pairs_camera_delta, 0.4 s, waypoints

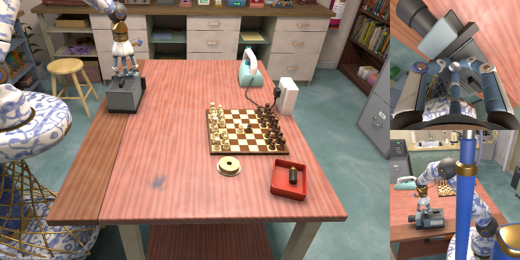R -301 -246 1162, -3 79 61, 29 59 -75, 21, tips 0 -19 146, 15 10 146, -16 10 146. Base. Camera 637, 2 -79 -61

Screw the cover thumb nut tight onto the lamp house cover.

position x=-1 y=+0 z=+0 rotation rx=-1.0 ry=+30.8 rz=+23.8 grip=+2 thumb thumb_x=+0 thumb_y=-1 thumb_z=+0 index index_x=+1 index_y=+1 index_z=+0 middle middle_x=-1 middle_y=+1 middle_z=+0 | base forward=+0 left=+0 turn_left=+0.0
